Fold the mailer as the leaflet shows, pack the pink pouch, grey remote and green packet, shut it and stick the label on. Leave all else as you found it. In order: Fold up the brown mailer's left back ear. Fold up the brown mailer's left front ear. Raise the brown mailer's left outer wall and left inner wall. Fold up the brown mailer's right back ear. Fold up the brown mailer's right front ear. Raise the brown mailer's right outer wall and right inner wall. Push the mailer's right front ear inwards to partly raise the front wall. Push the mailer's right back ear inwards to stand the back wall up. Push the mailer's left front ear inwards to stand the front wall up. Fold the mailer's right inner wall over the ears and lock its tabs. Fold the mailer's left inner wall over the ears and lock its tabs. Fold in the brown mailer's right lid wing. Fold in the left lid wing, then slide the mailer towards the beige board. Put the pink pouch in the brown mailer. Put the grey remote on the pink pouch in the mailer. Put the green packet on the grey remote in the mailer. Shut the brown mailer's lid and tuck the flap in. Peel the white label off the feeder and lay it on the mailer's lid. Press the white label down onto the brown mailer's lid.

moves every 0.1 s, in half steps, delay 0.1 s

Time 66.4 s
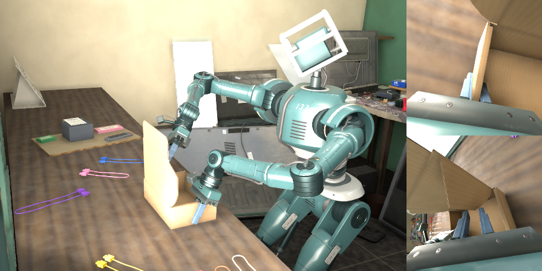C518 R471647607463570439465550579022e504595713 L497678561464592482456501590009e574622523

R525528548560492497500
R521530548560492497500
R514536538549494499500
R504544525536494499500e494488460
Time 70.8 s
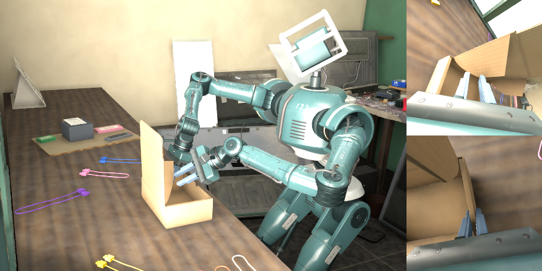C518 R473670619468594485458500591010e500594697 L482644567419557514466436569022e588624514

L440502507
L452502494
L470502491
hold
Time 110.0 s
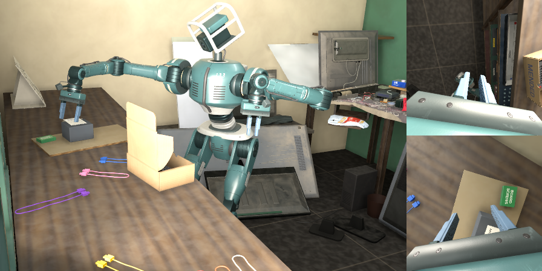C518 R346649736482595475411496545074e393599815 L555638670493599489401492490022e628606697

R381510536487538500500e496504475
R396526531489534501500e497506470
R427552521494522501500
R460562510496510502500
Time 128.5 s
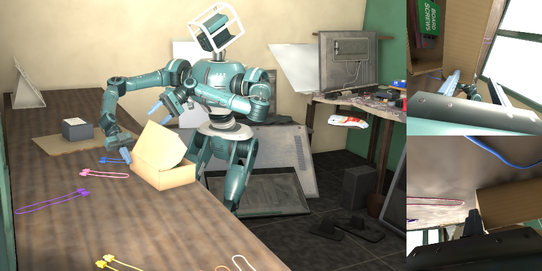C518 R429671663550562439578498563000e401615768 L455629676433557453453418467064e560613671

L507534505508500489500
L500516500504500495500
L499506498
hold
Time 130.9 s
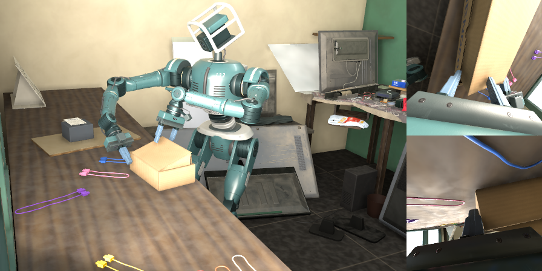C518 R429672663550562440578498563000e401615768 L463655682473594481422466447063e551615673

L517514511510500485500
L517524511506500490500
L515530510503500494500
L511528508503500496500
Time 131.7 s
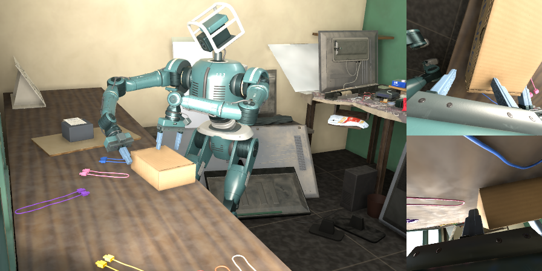C518 R429671663550562440578498563000e401615768 L468662685486598490419482444080e549617674

hold
hold
R477480521500506500500 L500464500
R459456542500510500500 L500422500
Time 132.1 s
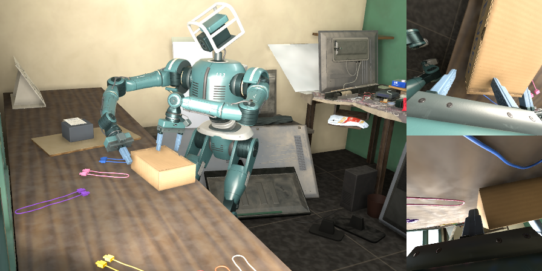C518 R429671663550562440578498563000e401615768 L468663685485598490419482444080e550618674

R455438551500508500500 L497396499
R465434546 L500404500
R471430543e483458550 L501440497e493472499
R476432540 L500478500e497484499
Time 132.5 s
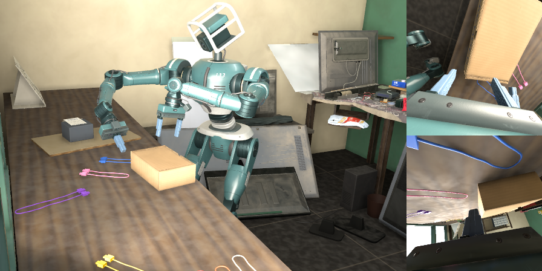C518 R421660673547562437581498559000e395608780 L468645685486598490419483444080e548608674

R485456524 L500498500e500494500
R495484507
hold
hold
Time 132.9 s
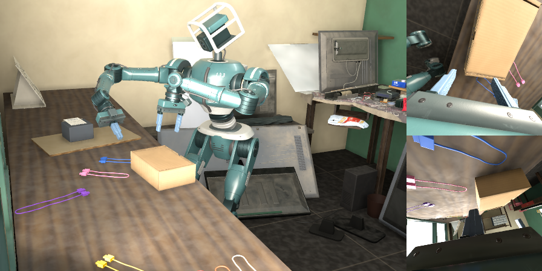C518 R418650678547561437581498559000e394602786 L468642685486599490419483444080e547606674

hold
B497496502
B491489507
B484482511
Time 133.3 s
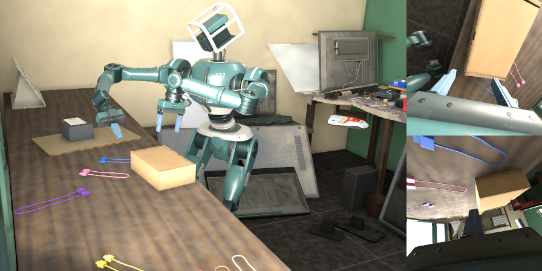C518 R418650679548562437580498559000e393602787 L468642686486599491419483444080e547606674

B479476515
B476471518
B473467520
B472466520
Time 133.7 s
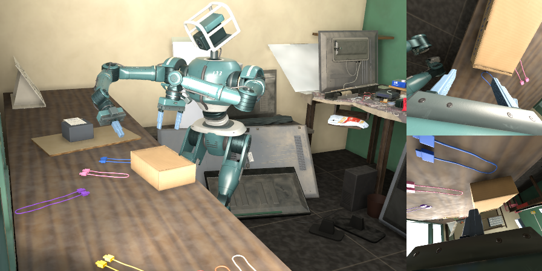C518 R418650687551562440578498563000e389602793 L468642696486599490422483440080e548606687

B473467520
B476470518
B479475515
B484481512
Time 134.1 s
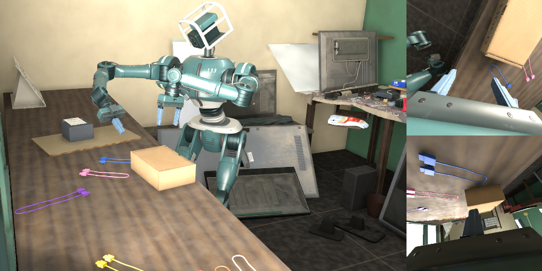C518 R416650698554561442574498567000e382602802 L466642710487599489425483436080e546606705

B490488508
hold
hold
hold
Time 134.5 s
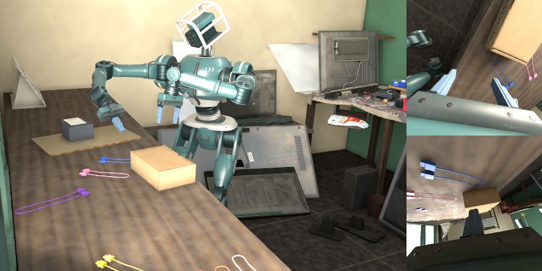C518 R416650701555561444573498569000e379602805 L465642714487599489426483435080e546606713

hold
hold
hold
R494498506498498501530
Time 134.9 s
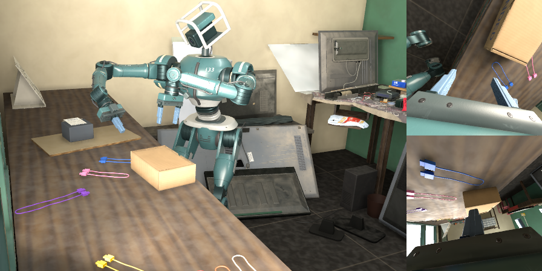C518 R416650701555561444573498569000e379602805 L465642714487599489426483435080e546606712

R464494535490490510500
R434488567482482521500
R418484585477476526500
R416482585476476527500
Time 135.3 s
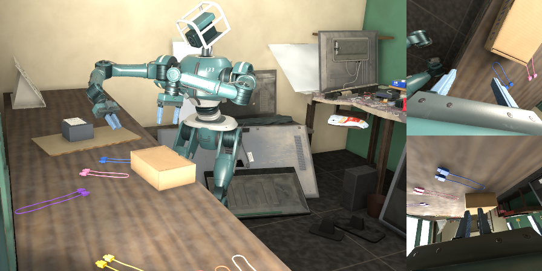C518 R407648711554562443566512575021e376603813 L465642714487599489426483435080e546606713

R416484585477476526500
R416484585477476526500e498502581
R415484584477474526500e502498576
R417484583477476526500
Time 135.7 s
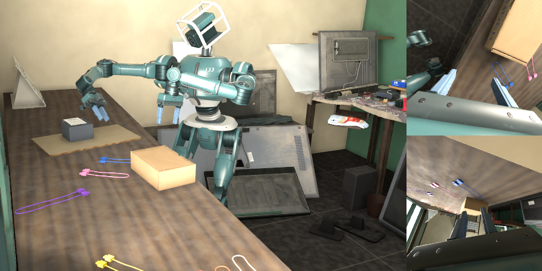C518 R389645730551563442547536581030e374605833 L465642714487599489426483435080e546606713

R417484583477476526500
R415484584477476526500
R415484584476476527500
R415484584477476528500
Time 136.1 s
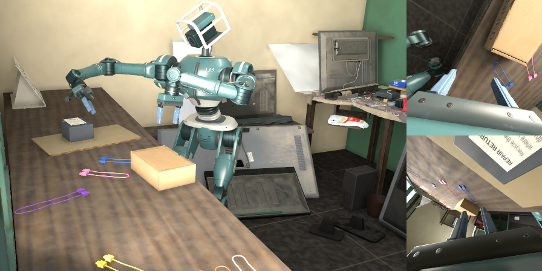C518 R371641748549563440524556579030e376605847 L465642714487599489426483435080e546606713

R415484582478476527500
R416484581477474526500
R417484583477474526500
R415484584477476528500
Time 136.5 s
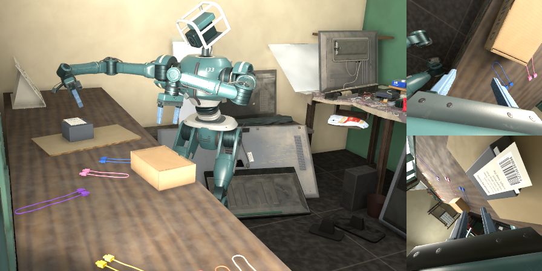C518 R353637767548563439497571570030e378606855 L465642714487599489426483435080e546606713

R415484582477476528500
R417492578477476526500
R440522557482480521500
R464554530488486516500
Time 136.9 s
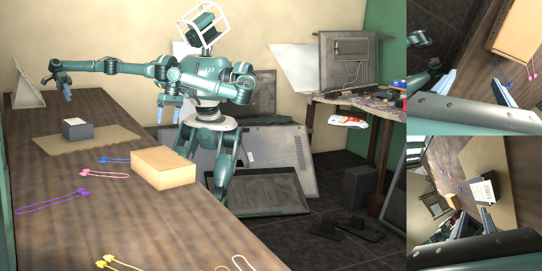C518 R336635785546561436471579555030e378605854 L465642714487599489426483435080e546606713

R490574503493492508500
R508574485
R511550483
R508522489
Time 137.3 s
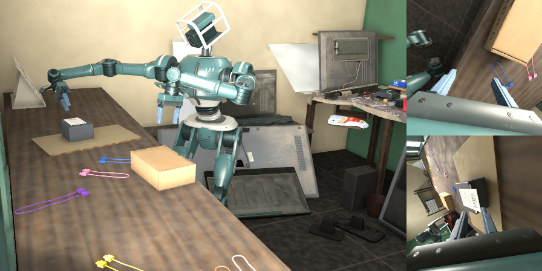C518 R335650785546561436464579550030e377607852 L465642714487599489426483435080e546606713

hold
hold
R500500500
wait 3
R508518485
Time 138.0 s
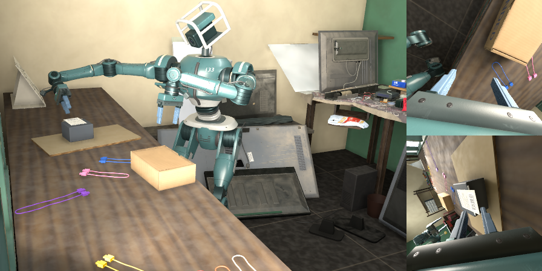C518 R336651784546562436464579550030e377607852 L465642714487599489426483435080e546606713

R516534471500502500500
R521536466
R518528474
R514522479
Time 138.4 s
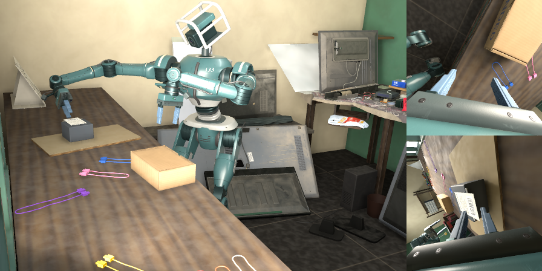C518 R338656780546562436464579550030e377608851 L465642714487599489426483435080e546606713

R512516484
R507508492
hold
R500500500
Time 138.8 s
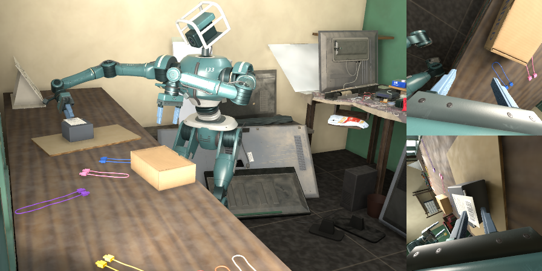C518 R341660776545562436464579550030e377608851 L465642714487599489426483435080e546606713

hold
R500500500500500500470
hold
hold
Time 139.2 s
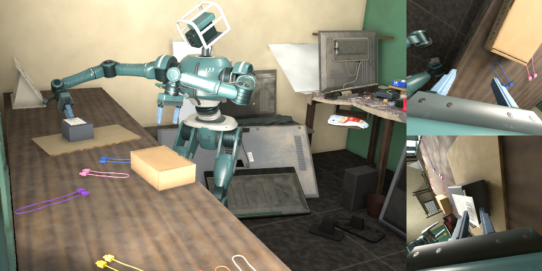C518 R340660776545562436464579550021e377608851 L465642714487599489426483435080e546606713

hold
hold
hold
hold
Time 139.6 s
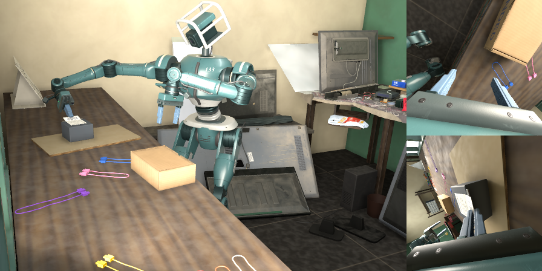C518 R340658776546560435465580549004e377608851 L466642714487598489426483435080e546606713

hold
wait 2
R500512500
R497494504
R494472506
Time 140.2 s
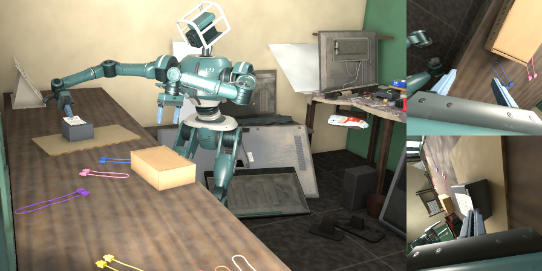C518 R340658776546560434465580548004e377608851 L466642714487599489426483435080e546606713

R489448513
R485424519
R491402514
R493402508
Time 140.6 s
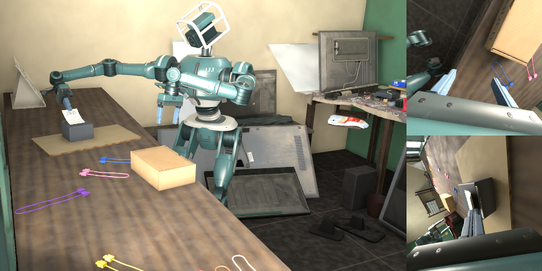C518 R339647778546561435465579550000e377607853 L465642714487599489426483435080e546606713

R494438506501500502500
R499480503
hold
hold
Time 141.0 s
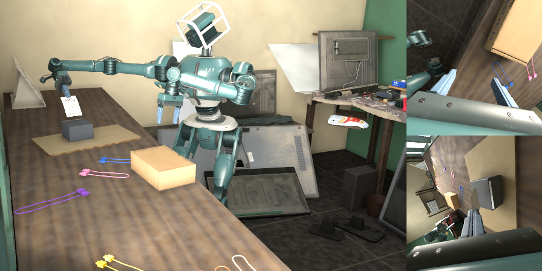C518 R338633779545562436464579550000e377605853 L465642714487599489426483435080e546606713

hold
R500500500
B501501499
B501504496
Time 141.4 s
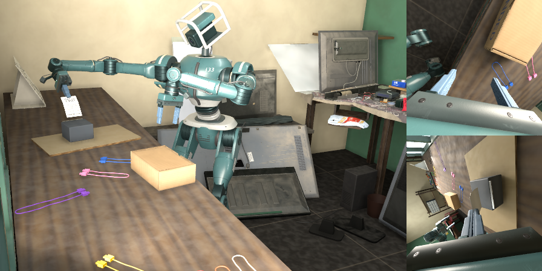C518 R338633779545562436464579550000e377605853 L465642714487599489426483435080e546606713

B502509492
B503514488
B504518484
B505522480
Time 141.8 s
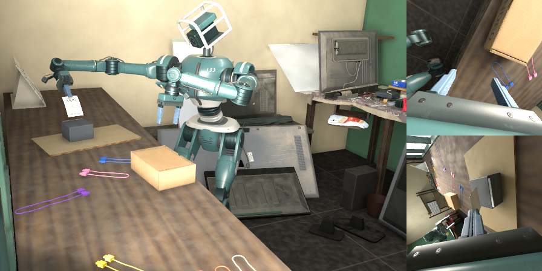C518 R340633781544562435465579551000e381605854 L466642713487599489425483436080e546606710

B506526477
B507529474
B507532471
B508534469
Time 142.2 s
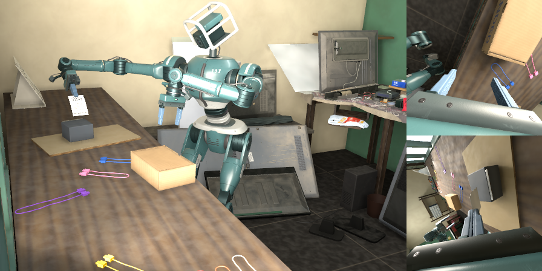C518 R347633786539562432469579553000e392605856 L468642710486599490421483441080e548606701

B509536468
B509537467
B509537466
B509537465
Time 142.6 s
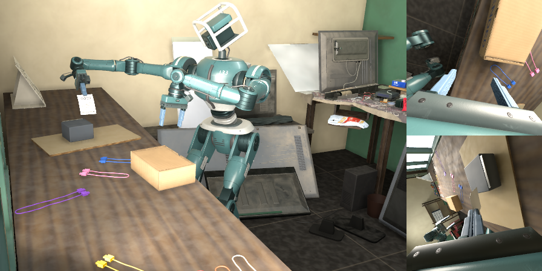C518 R357633793533562428474579556000e409605858 L470642705485599491416483449080e549606689

B509537466
B509536467
B509535469
B508533471
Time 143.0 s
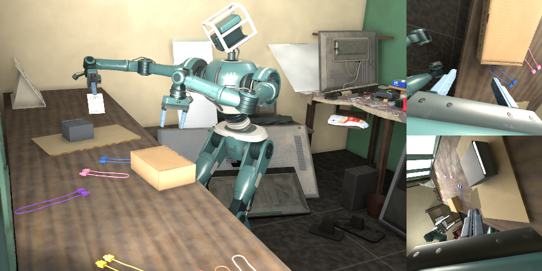C518 R368633799525562425480579558000e426605858 L471642700484599493411483458080e548606676

B507529473
B506526476
B505522480
B504519483
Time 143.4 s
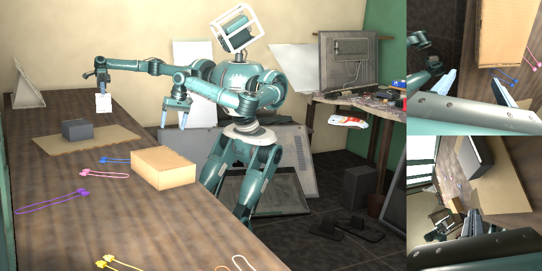C518 R377633803519562424485579560000e440605857 L472642696484599494408483466080e547606665

B503514487
B502510491
B501505495
hold
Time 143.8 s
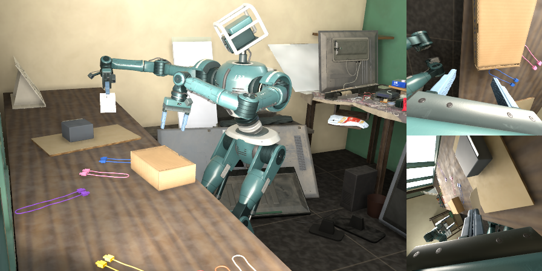C518 R382633804516562423487579560000e447605856 L473642693484599495406483469080e546606660

hold
hold
hold
R516502478502484521500 L499502455500494500460
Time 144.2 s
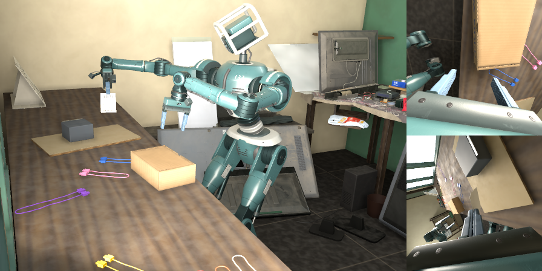C518 R383633805516562423487579560000e448605856 L473642693484599495406483470080e546606660

R531504456503470544500 L496504412498488501460
R539502445504464554500 L496506391499486503460
R537502446504462554500 L494506392499488503460
R535504447504462554500 L493506393499486503460
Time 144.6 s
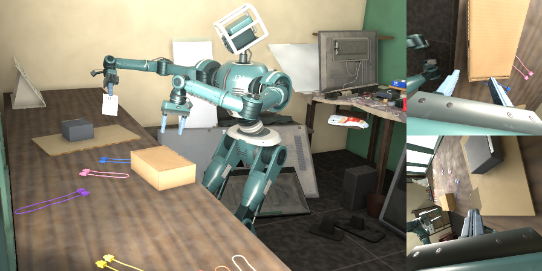C518 R388634797512567427458570558000e451605860 L472643679483598493409482463062e550606657

R535504447503464553500 L493506393498486501460
R535502447505464552500 L495506394496486502460
R533502448505462552500 L495504394497486504465
R534502445503462553500 L494504392497486504500
